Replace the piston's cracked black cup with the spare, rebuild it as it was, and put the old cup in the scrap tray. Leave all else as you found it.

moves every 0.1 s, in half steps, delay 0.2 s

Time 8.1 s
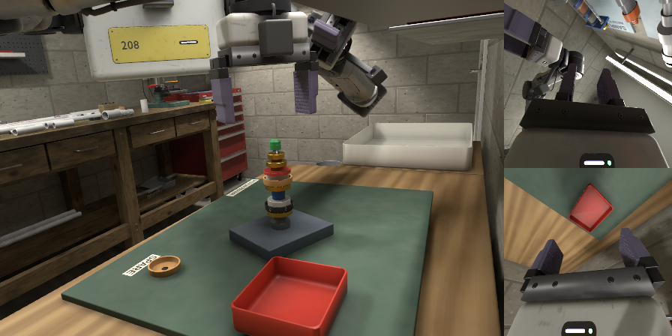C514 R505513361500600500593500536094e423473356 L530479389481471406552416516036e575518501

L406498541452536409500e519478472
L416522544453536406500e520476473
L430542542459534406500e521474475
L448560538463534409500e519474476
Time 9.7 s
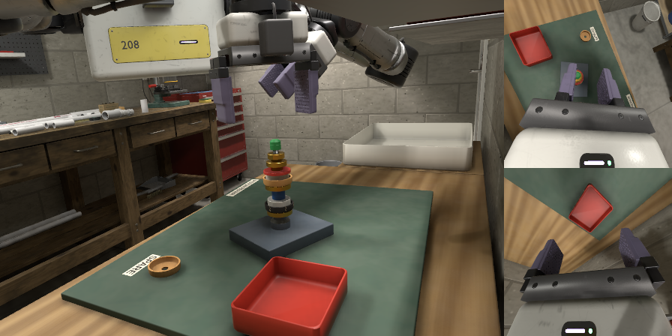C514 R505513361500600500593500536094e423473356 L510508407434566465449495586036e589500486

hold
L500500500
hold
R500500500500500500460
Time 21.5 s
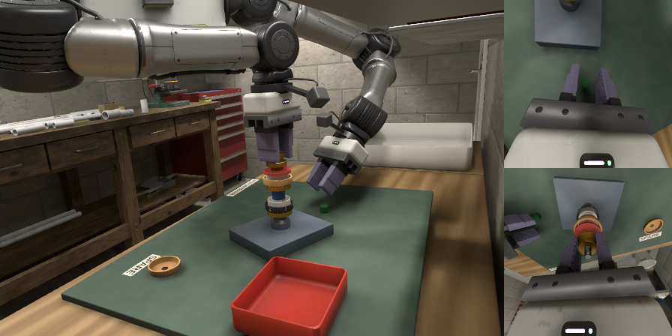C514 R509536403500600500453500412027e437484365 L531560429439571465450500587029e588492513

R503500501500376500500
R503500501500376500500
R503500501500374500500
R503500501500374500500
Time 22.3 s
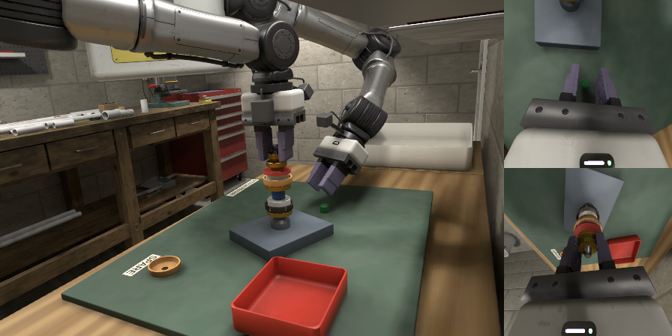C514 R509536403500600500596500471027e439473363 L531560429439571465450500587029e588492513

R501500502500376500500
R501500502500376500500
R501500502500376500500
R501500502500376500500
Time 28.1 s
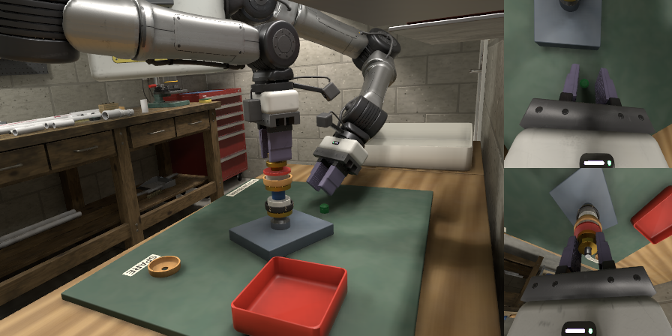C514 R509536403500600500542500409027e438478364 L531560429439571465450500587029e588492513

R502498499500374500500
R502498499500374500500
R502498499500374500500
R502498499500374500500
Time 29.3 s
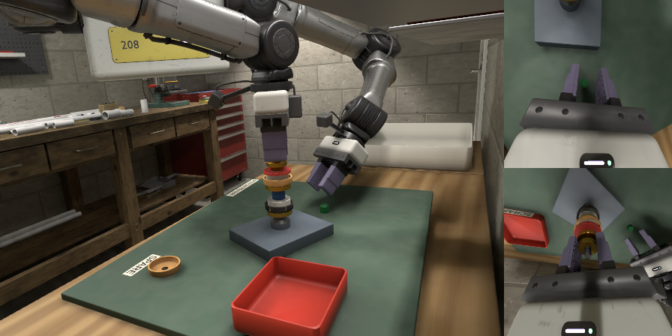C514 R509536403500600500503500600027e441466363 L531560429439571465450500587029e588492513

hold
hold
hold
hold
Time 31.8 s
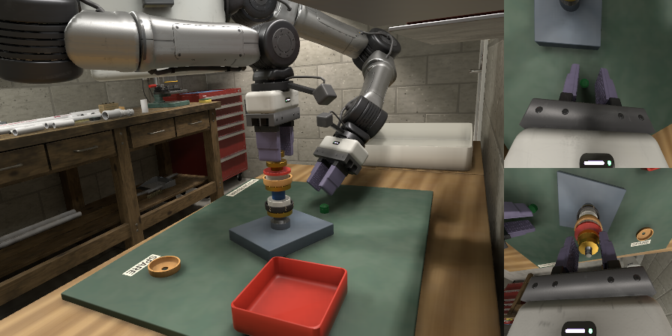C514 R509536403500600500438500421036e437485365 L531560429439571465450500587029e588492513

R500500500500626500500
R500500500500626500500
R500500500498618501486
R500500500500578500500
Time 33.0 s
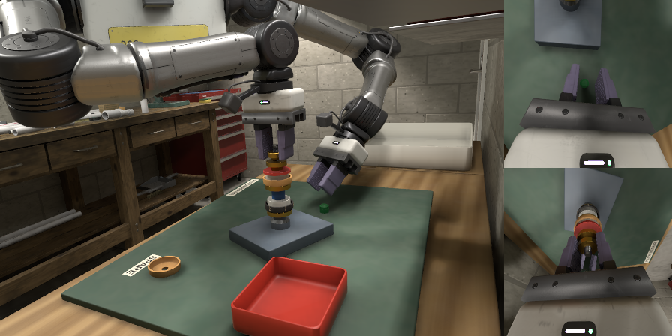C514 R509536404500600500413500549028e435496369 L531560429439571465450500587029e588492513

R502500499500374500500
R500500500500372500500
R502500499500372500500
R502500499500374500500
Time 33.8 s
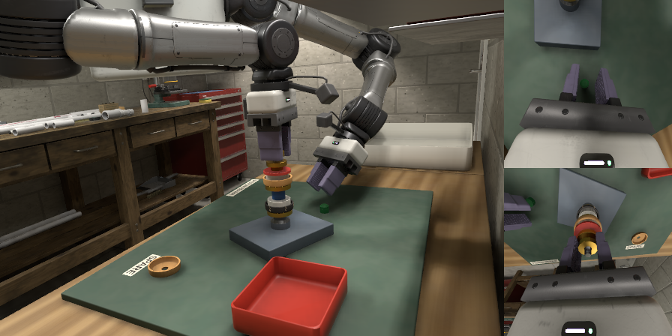C514 R509536403500600500466500406027e437483365 L531560429439571465450500587029e588492513

R503500501500372500500
R503500501500374500500
R503500501500374500500
R503500501500372500500
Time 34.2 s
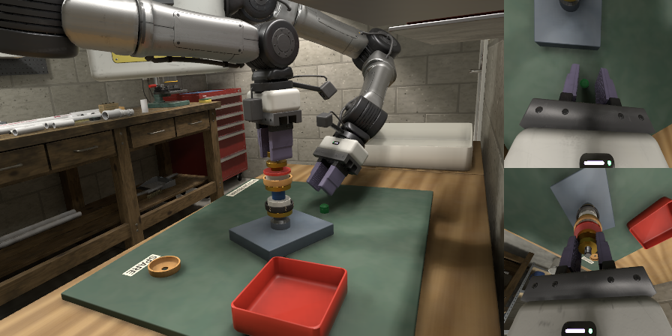C514 R509536403500600500552500415027e438477364 L531560429439571465450500587029e588492513

R503500501500372500500
R503500501500372500500
R501500502500372500500
R501500502500374500500
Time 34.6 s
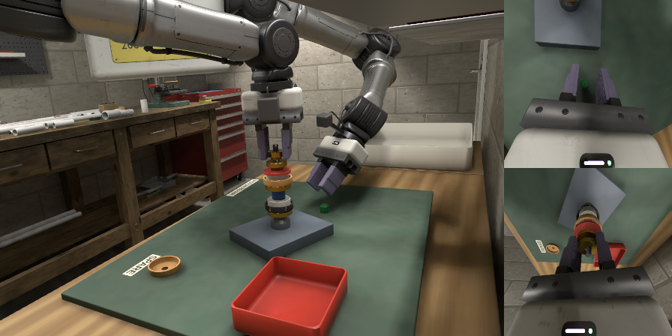C514 R509536403500600500599500488027e439473363 L531560429439571465450500587029e588492513

R501500502500374500500
R501500502500374500500
R500500500500372500500
R500500500500372500500
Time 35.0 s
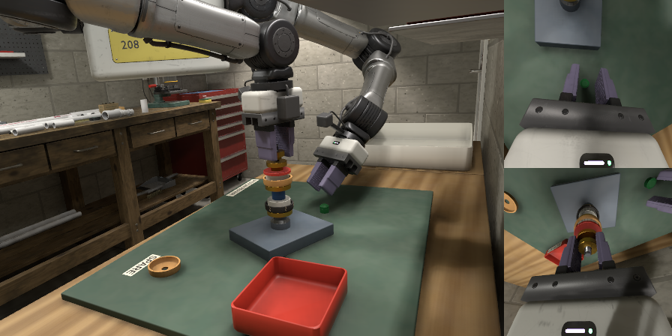C514 R509536403500600500571500570027e440469363 L531560429439571465450500587029e588492513

R500500500500380500510
R500500500500424500509
R500500500500470500500
hold
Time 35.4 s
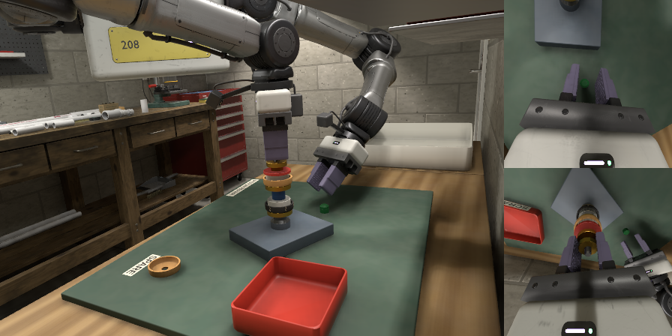C514 R509536403500600500491500600031e441466363 L531560429439571465450500587029e588492513

hold
hold
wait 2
R500500500500550500500
R500500500500600500500
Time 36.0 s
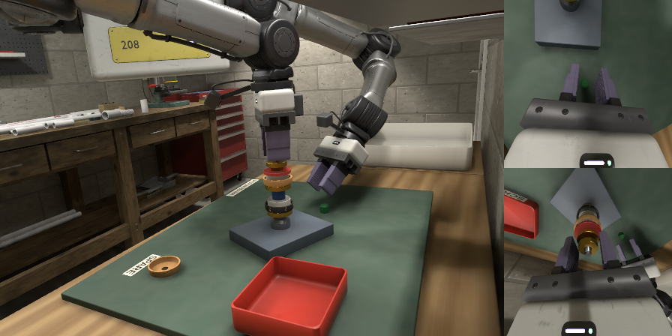C514 R509535403500600500489500599036e441466363 L531560429439571465450500587029e588492513

R500500500500624500500
R500500500500626500500
R500500500500628500500
R500500500500626500500
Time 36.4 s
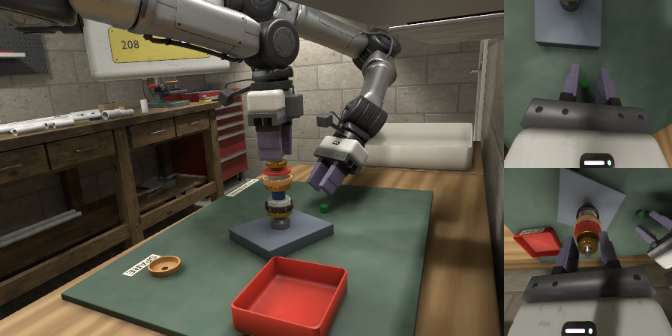C514 R509535403500600500562500579036e441468363 L531560429439571465450500587029e588492513

R500500500500626500500
R500500500500626500500
R500500500500626500500
R500500500500626500500
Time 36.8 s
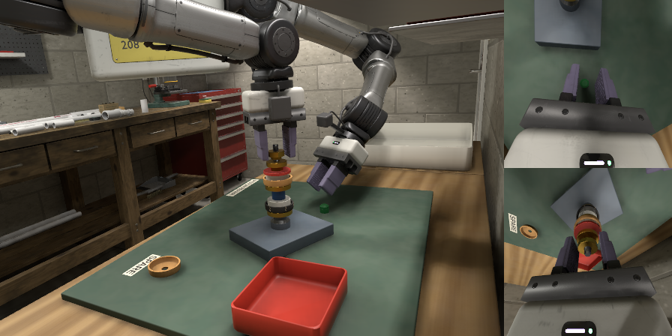C514 R509535403500600500600500501036e440472363 L531560429439571465450500587029e588492513

R500500500500626500500
R500500500500628500500
R500500500500626500500
R500502500500626500500
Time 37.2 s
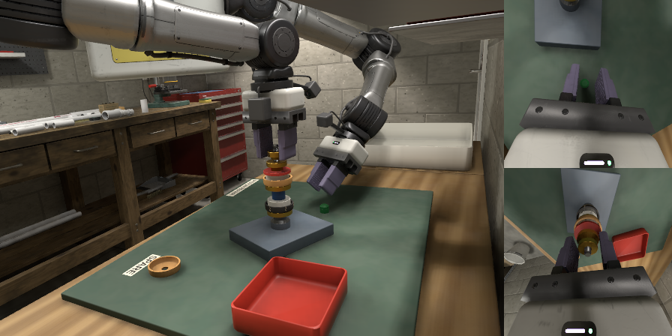C514 R509535403500600500562500422036e439476363 L531560429439571465450500587029e588492513

R501500502500628500500
R500500500500628500500
R500500500500626500500
R500502500500626500500
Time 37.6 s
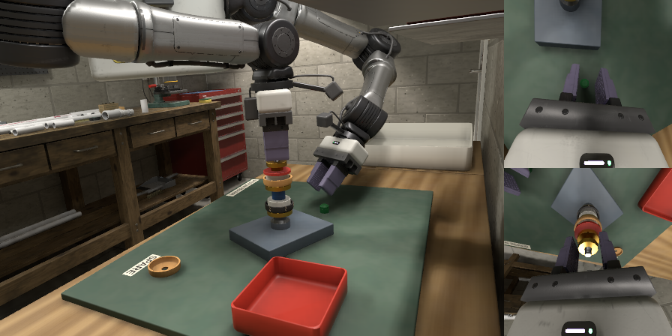C514 R509535403500600500478500403036e437481364 L531560429439571465450500587029e588492513

R500500500500626500500
R500500500500628500500
R500500500500626500500
R500500500500626500500
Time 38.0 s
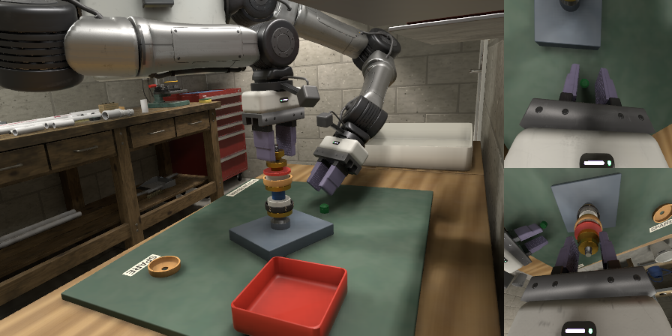C514 R509535403500600500410501456036e436487366 L531560429439571465450500587029e588492513

R500500500500626500500
R500500500500618500486
R500502500501576502500
R500500500501532502500
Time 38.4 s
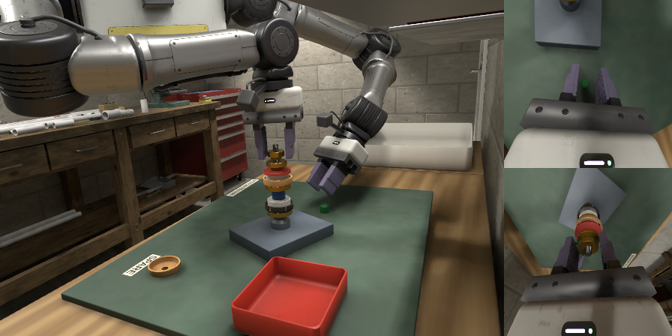C514 R509535403501600500405501533036e435493367 L531560429439571465450500587029e588492513

R500500500500506500500
hold
hold
hold
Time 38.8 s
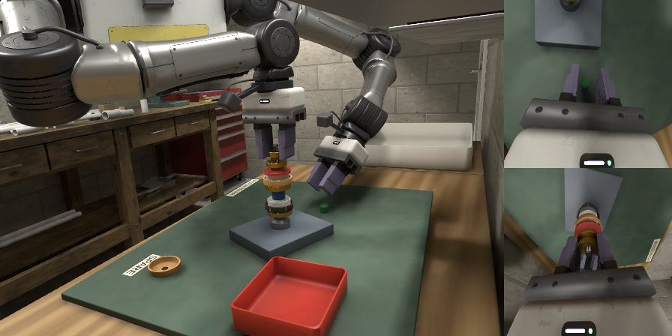C514 R509535403500600500416500554029e435496369 L531560429439571465450500587029e588492513

hold
R500500500500492500500
R500500500500450500500
R500500500500404500500
R500500500500378500500
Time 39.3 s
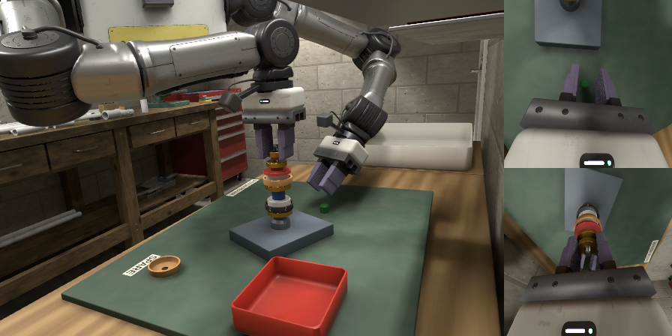C514 R509535403500600500413500550028e435496369 L531560429439571465450500587029e588492513

R502500499500374500500
R502500499499374498500
R502500499499374498500
R502500499500374500500
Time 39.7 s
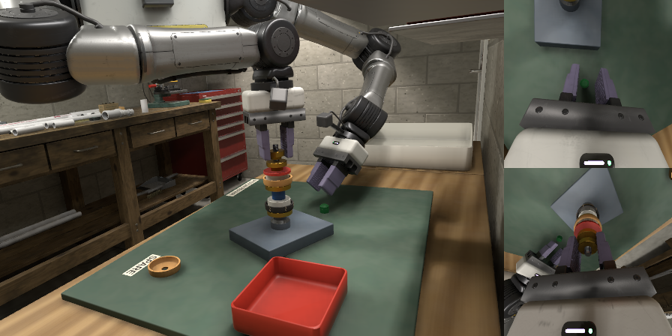C514 R509535403500600500405500468028e436489366 L531560429439571465450500587029e588492513

R502500499500372500500
R502500499500372500500
R502500499500374500500
R502500499500374500500
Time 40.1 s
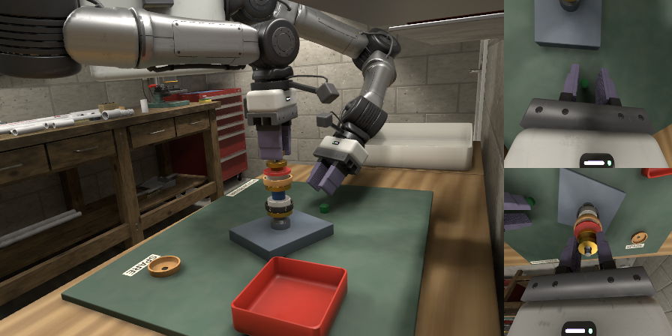C514 R509535403500600500466500406028e437482365 L531560429439571465450500587029e588492513

R503500501502374499500
R503500501502372499500
R503500501502372499500
R502500499500372500500
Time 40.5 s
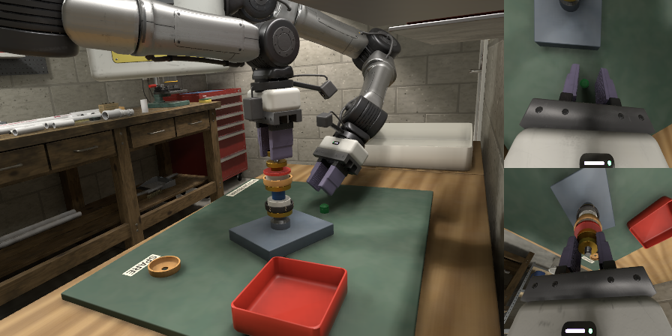C514 R509535403500600500561500421028e439476364 L531560429439571465450500587029e588492513

R502500499500374500500
R502500499500374500500
R503500501500372500500
R502500499500374500500
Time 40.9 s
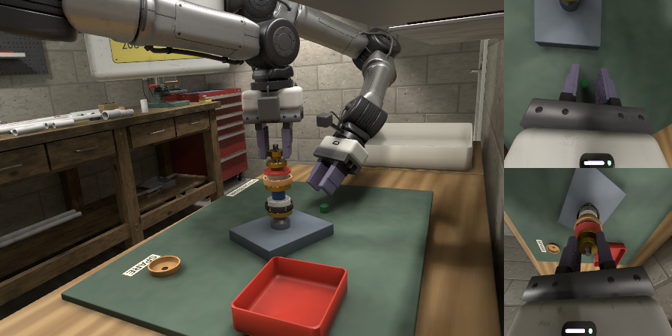C514 R509535403500600500599500488028e440472363 L531560429439571465450500587029e588492513

R503500501500372500500
R500500500500372500500
R500500500500374500500
R500500500500374500500
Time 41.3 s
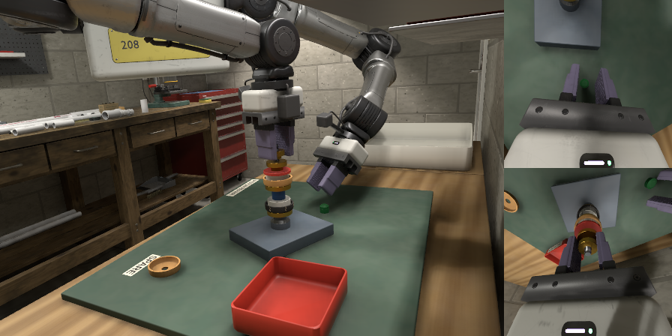C514 R509535403500600500563500578028e441468363 L531560429439571465450500587029e588492513

R500500500500380500510
R500500500500422500508
hold
hold
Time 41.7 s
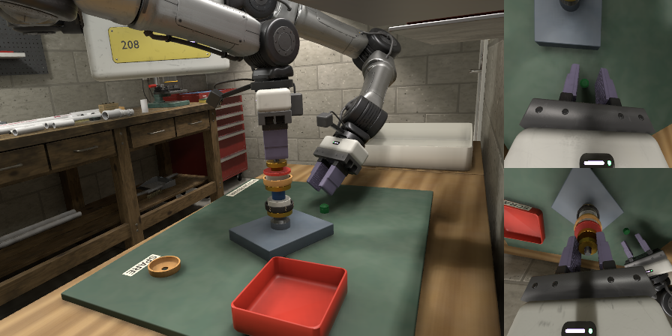C514 R509535403500600500494500600028e441466363 L531560429439571465450500587029e588492513

R500500500500500500500
hold
hold
hold
R500500500500550500500
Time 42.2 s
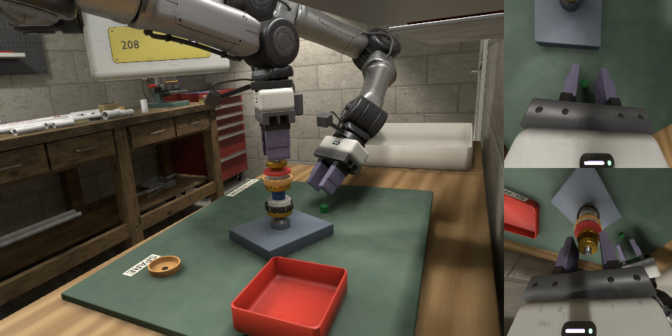C514 R509535403500600500489500599036e442465363 L531560429439571465450500587029e588492513

R500500500500600500500
R500500500500624500500
R500500500500626500500
R500500500500626500500
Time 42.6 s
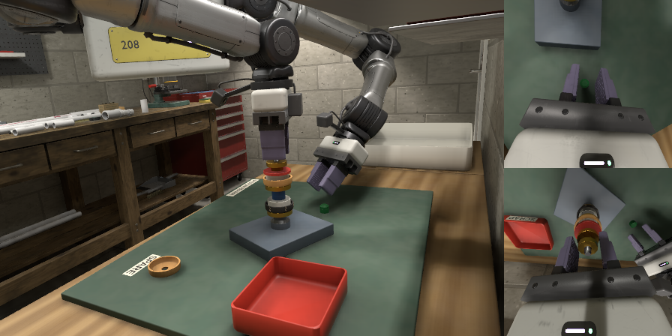C514 R509535403500600500543500591036e441467363 L531560429439571465450500587029e588492513

R500500500500626500500
R500500500500626500500
R500500500500626500500
R500500500500626500500
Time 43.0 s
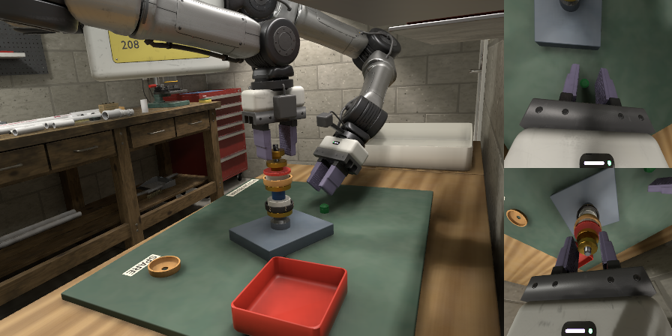C514 R509535403500600500594500534036e440470363 L531560429439571465450500587029e588492513

R500500500500626500500
R500500500500626500500
R500500500500626500500
R500502500498626501500
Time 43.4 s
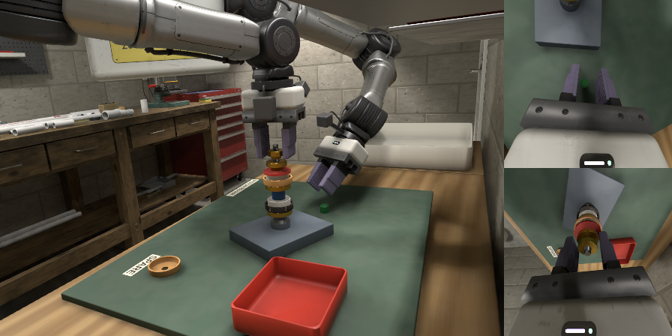C514 R509535403500600501579500439036e439475363 L531560429439571465450500587029e588492513

R500502500498626501500
R501500502500626500500
R500500500499624498500
R500500500500626500500
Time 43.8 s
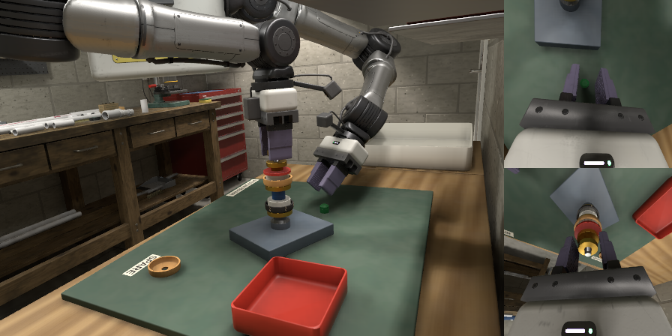C514 R509535403500600500513500401036e438478364 L531560429439571465450500587029e588492513

R500500500500626500500
R500500500500626500500
R500500500500618500486
R500500500500578500500
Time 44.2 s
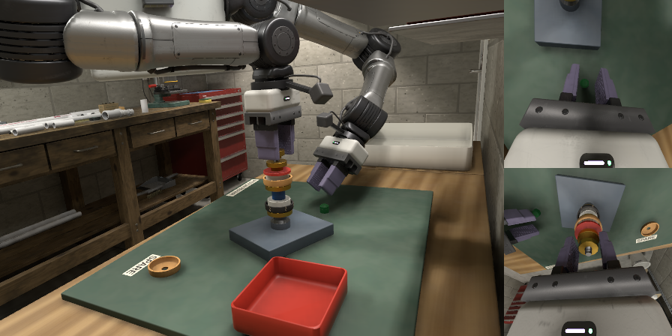C514 R509535403500600500424500435036e437485365 L531560429439571465450500587029e588492513

hold
hold
hold
hold
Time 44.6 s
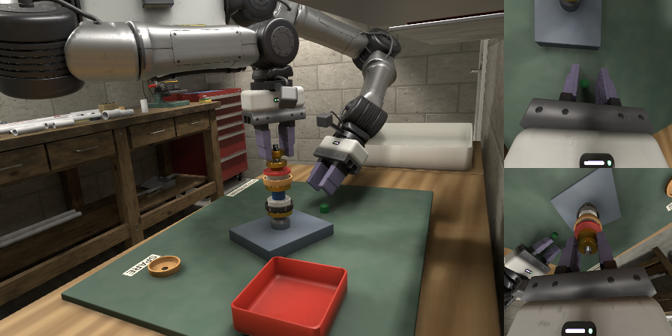C514 R509535403500600500406500465029e436488366 L531560429439571465450500587029e588492513

R502500499500492500500
R502500499500450500504
R502500499500404500500
R502500499500380500500
R502500499500374500500
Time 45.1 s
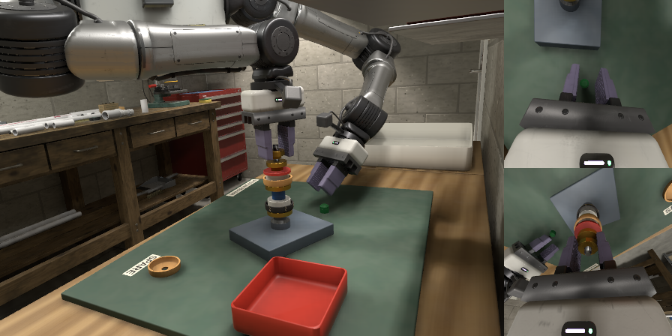C514 R509535403500600500416500445029e437485365 L531560429439571465450500587029e588492513

R502500499500374500500
R502500499500372500500
R502500499500372500500
R503500501500372500500
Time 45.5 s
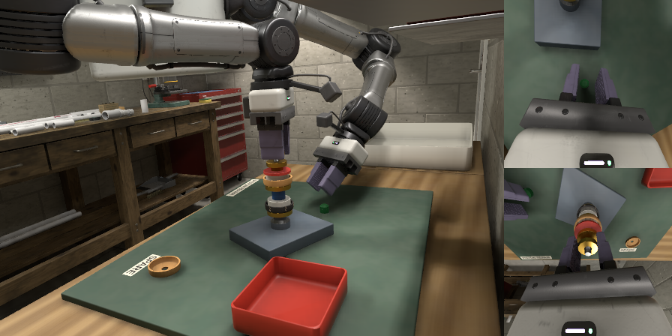C514 R509535403500600500478500402029e438481364 L531560429439571465450500587029e588492513

R503500501500372500500
R503500501502372499500
R503500501502374499500
R502500499500372500500
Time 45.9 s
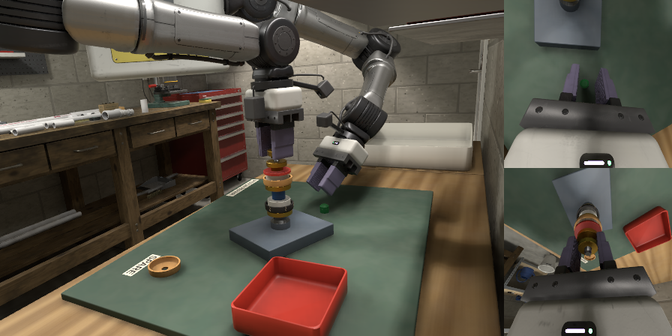C514 R509535403500600500563500422029e439476364 L531560429439571465450500587029e588492513

R502500499500372500500
R503500501500372500500
R501500502500372500500
R501500502500372500500
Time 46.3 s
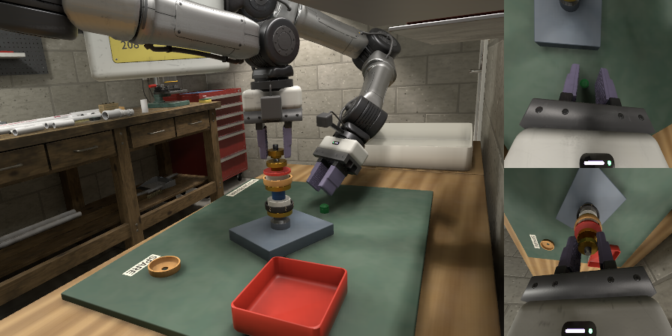C514 R509535403500600500599500511029e440470363 L531560429439571465450500587029e588492513

R500498500500372500500
R500498500500374500500
R502496499500374500500
R500496500500382500500
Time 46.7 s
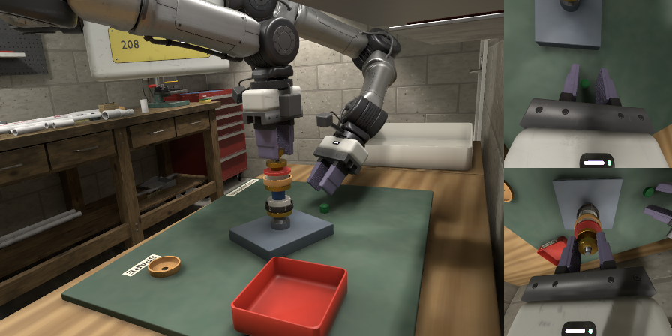C514 R509535403500600500562500578029e441468363 L531560429439571465450500587029e588492513

R500498500500424500500
R500500500500470500500
hold
hold
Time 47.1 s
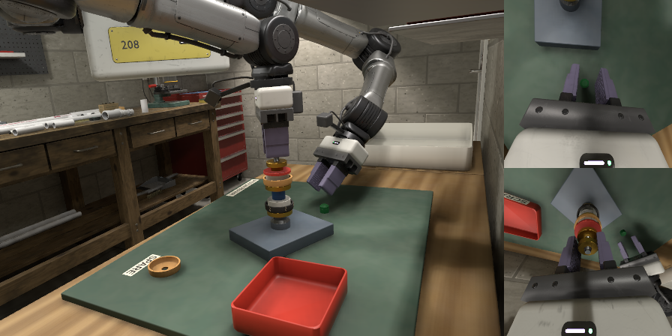C514 R509534403500600500491500600029e441465363 L531560429439571465450500587029e588492513

R500486500 L495492491500500500538
R500470500 L487480481
R497450499500502500500 L474460463
R493440498500508500500 L464444449
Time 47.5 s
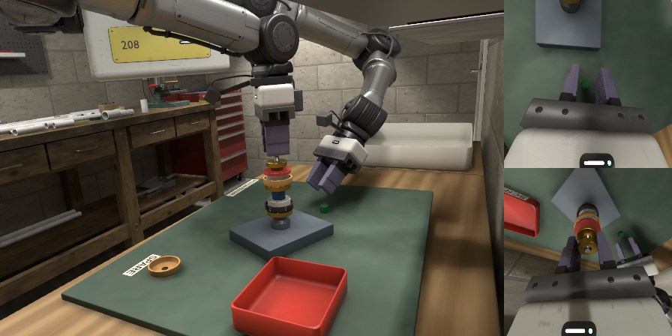C514 R509533403500600500488500599029e441465363 L530559428439571465450500587029e588492513

R473450495500526500500 L455432440
R447474489501548502500 L453430436
R422504486501572502500 L454432438
R411528484500586500500 L457436441
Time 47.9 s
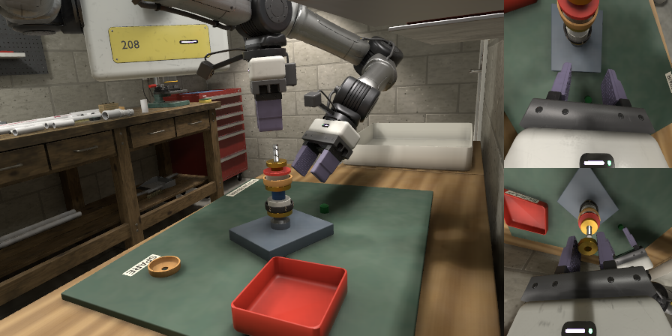C514 R505523403500600500501500600029e439458361 L523547418439571465450500587055e587498507

R416552486500590500500 L467452457
R428572488500586500500 L480470473
R444586493501576502500 L491486488
R455594493500570500500
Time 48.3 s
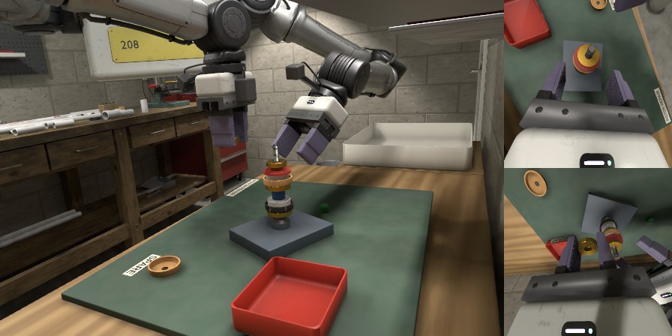C514 R488529400500600500557500582029e425461356 L515536407439571465450500587067e585506495

R459596494500566500500
R459596494500564500500e463568505
R462592495500560500500
R466584493500554500500
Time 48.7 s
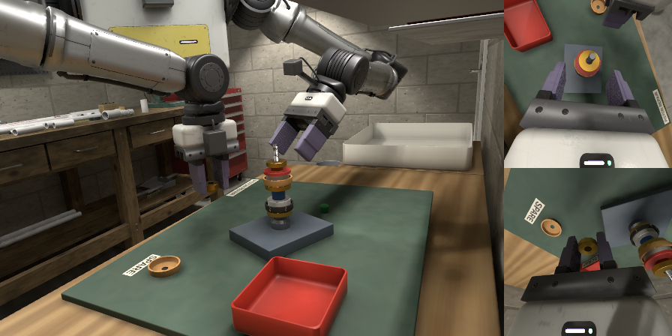C514 R479549398500600500589500545029e416475355 L514534406439571465450500587067e584507493

R475562496500542500500
R483540495500528500500
R493518498
hold
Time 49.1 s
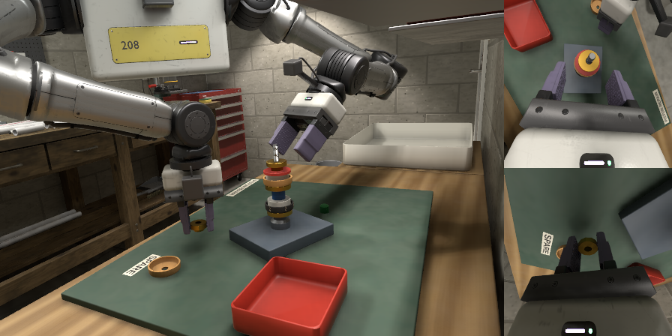C514 R472565397500600500599500510029e408489357 L514534406439571465450500587067e584507493

R500500500500500500500
hold
L497500499
R500510500 L490506495
R500520500 L479514489
R498528501 L467526480
